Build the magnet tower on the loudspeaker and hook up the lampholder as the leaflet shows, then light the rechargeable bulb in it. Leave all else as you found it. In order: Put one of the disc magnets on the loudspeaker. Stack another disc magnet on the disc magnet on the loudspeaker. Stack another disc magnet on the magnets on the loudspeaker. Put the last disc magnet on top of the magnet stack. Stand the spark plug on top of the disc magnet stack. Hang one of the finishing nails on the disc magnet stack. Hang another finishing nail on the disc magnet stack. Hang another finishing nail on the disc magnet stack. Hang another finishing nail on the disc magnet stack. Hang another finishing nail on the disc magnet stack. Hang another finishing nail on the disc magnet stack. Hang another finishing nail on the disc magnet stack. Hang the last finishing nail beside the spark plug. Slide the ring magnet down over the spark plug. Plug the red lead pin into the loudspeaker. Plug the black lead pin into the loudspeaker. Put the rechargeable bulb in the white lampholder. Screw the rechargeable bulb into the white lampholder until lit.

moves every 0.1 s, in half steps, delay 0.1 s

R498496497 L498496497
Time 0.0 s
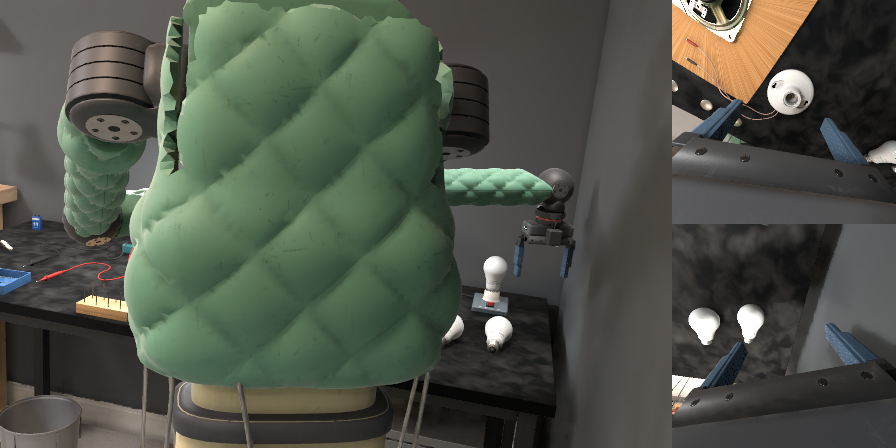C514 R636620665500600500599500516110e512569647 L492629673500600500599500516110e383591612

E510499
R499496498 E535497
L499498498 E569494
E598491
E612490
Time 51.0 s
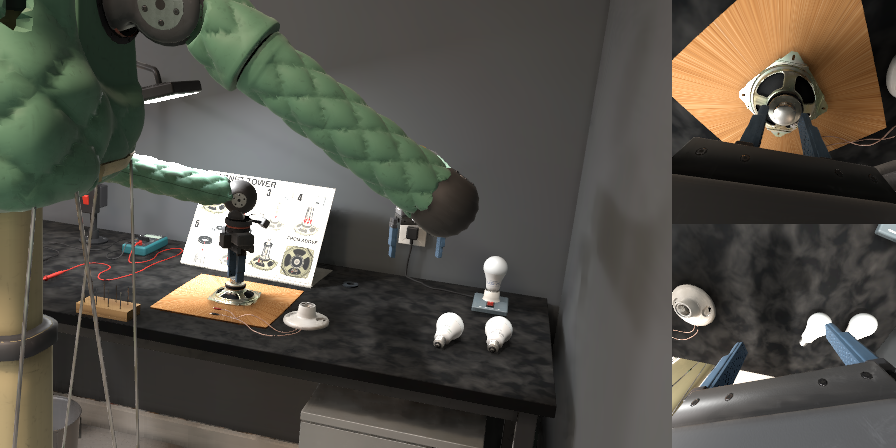C514 R560616672500600500597500525110e550555545 L448649701500600500551500414042e326565683

L497500499
hold
L497498499
L497498499502500499460
L497496499502500499460
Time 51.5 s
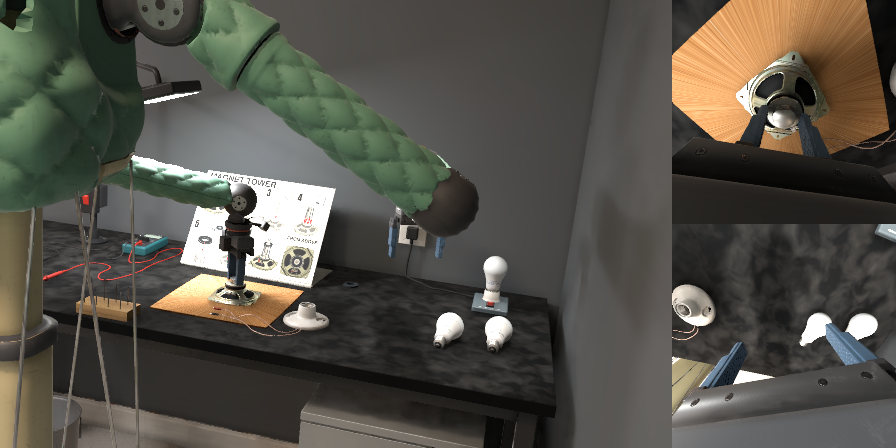C514 R560616672500600500597500525110e550555545 L448651701500600500551500414042e326566682

L497496499500500500466
hold
hold
hold
hold
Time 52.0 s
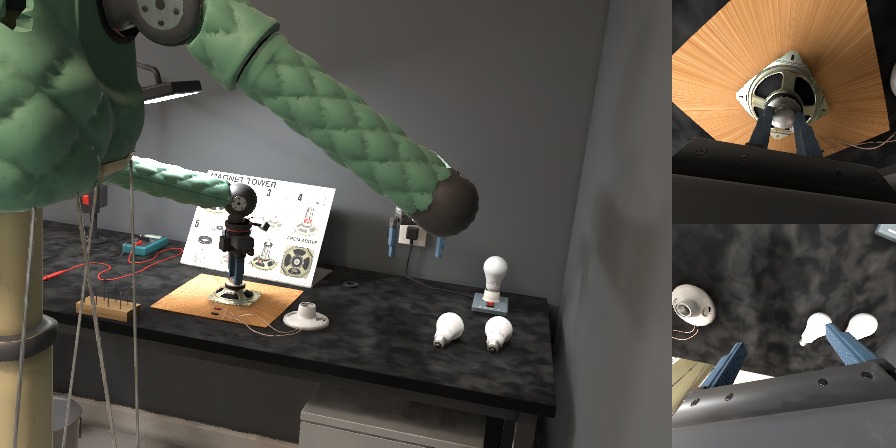C514 R560616672500600500597500525110e550555545 L448651701500600500551500414029e326566682

hold
L499496498499500498513
hold
hold
L497498499
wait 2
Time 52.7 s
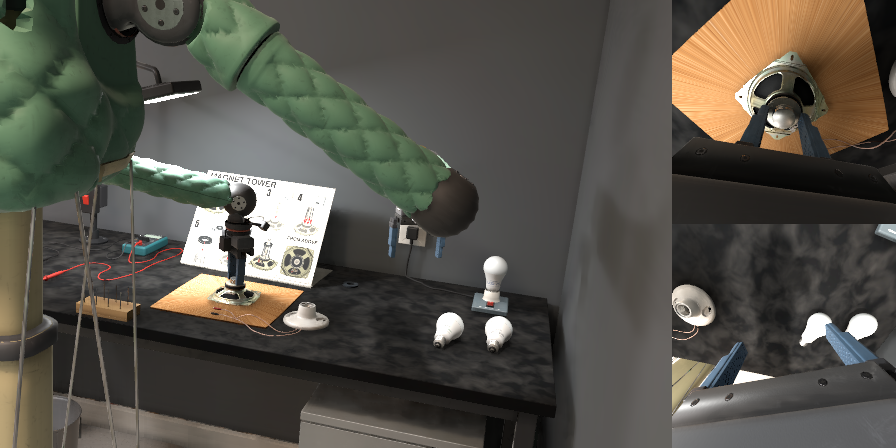C514 R560616672500600500597500525110e550555545 L448651701500600500551500414042e326566682

hold
L497496499
L497494499500492500500
L497494499500456500500e515512488
L497496499500418500500
L499498496500398500500
L497498497500394500500e514544461
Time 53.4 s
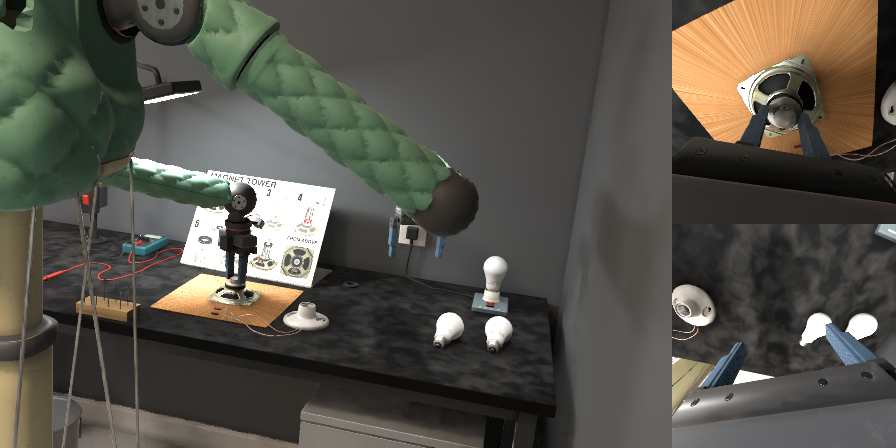C514 R560616672500600500597500525110e550555545 L448650701500600500575499434042e326569680

L497498497500392500500
L497498499500392500500
L497498499500394500500e522542459
L497498499502400499500
L497498499502434499500
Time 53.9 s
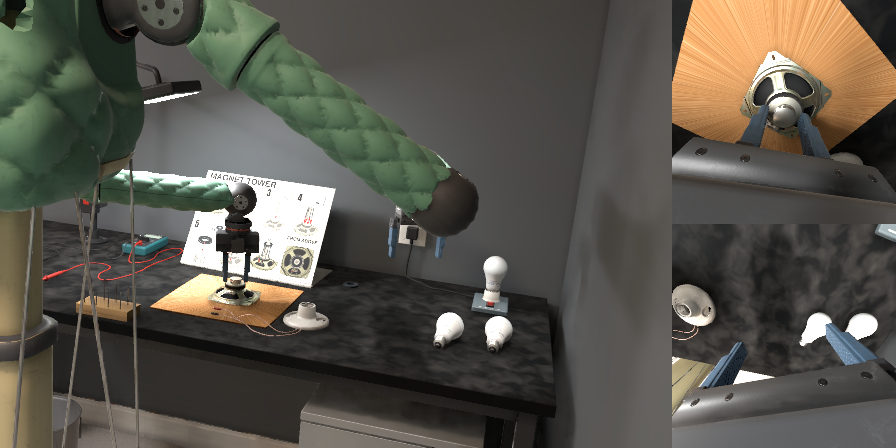C514 R560616672500600500597500525110e550555545 L448651701500600499597500524042e326580669

L499500496500474500500
hold
hold
hold
L497496499500500500460
L497496499500500500460
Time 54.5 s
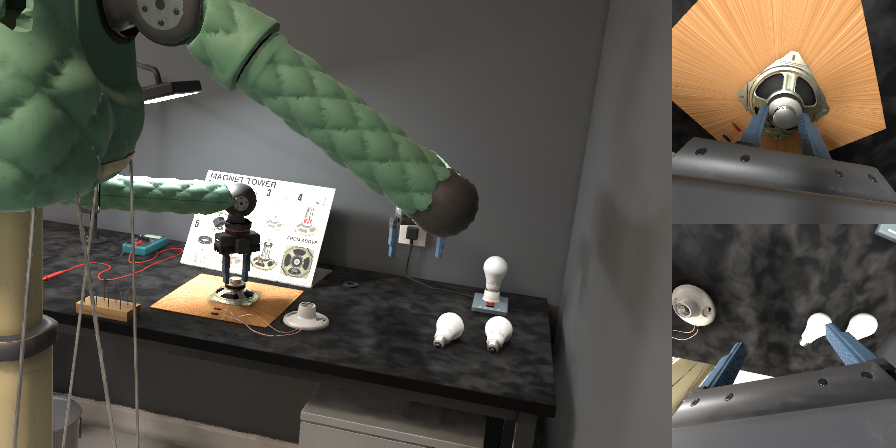C514 R560616672500600500597500525110e550555545 L448651701500600500586500552042e327584665

L497498499500500500460
L497498499500500500464
hold
hold
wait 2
L497498499502500499513
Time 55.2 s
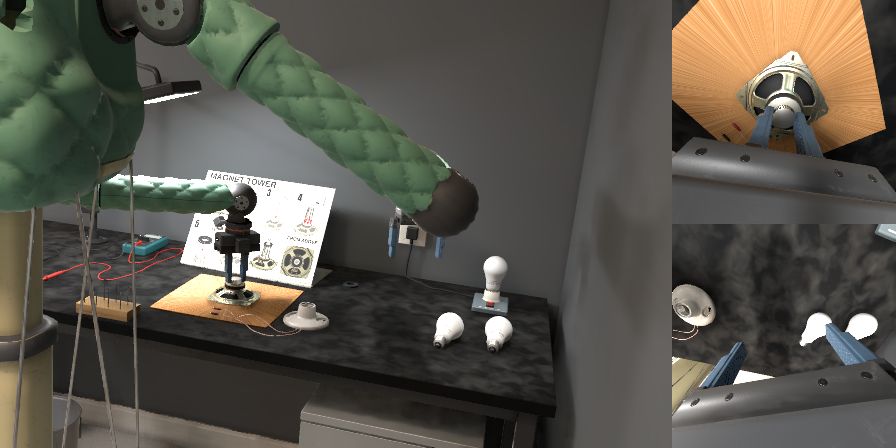C514 R560616672500600500597500525110e550555545 L448651701500600499586500552029e327584665

hold
hold
hold
hold
hold
L495468498500502500503
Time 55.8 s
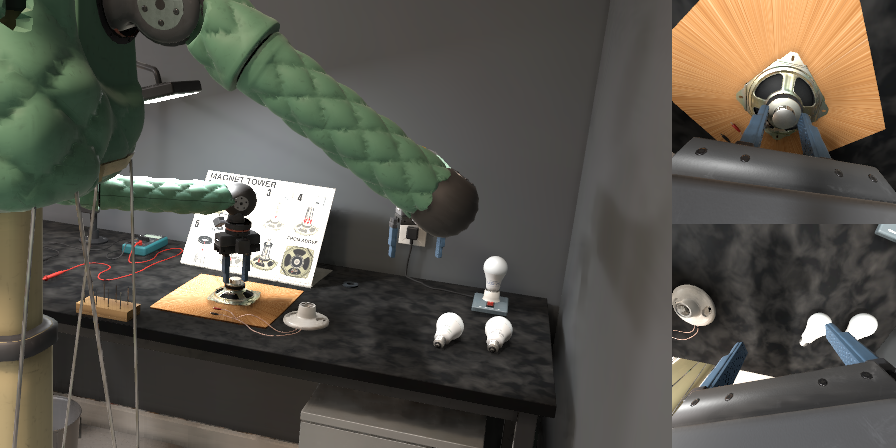C514 R560616672500600500597500525110e550555545 L448651701500600500586500552042e327584665

L486442503e496482520
L455442516497498499500e466480523
L419464530497496497500e438488515
L397482538495496498500e422492508
L395492539495496498500e423492504
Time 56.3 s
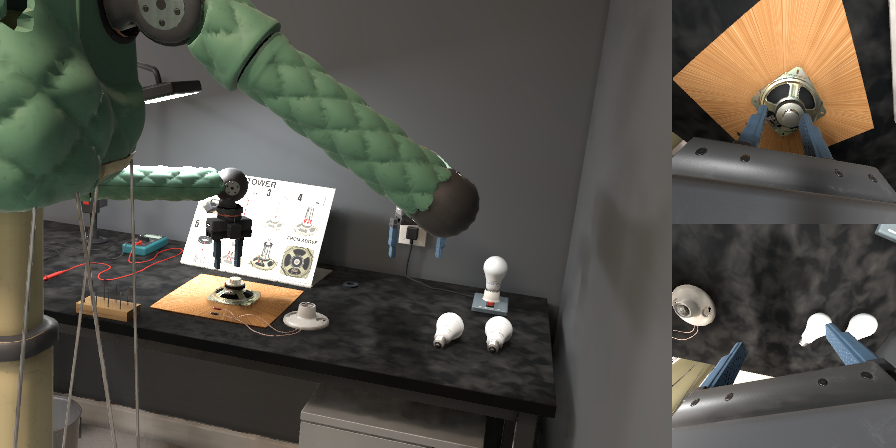C514 R560616672500600500597500525110e550555545 L440641704501600499585500552045e317582668

L395496539494496496500e424490501
L399498537e428490500
L395498539497496497500e425486499
L397496538495496498500e429486497
L397496538495496498500e433484496
